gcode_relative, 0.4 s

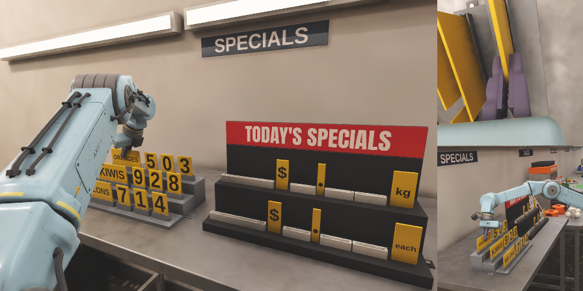R 643 457 145, 0 50 -87, 100 0 0, 3. Base. Camera 30 -233 357, 87 44 -22, 44 -90 -3

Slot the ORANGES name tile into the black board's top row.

G91 G1 X-5.1 Y-2.2 Z32.1 A0.0 B0.0 C0.0 S0.0
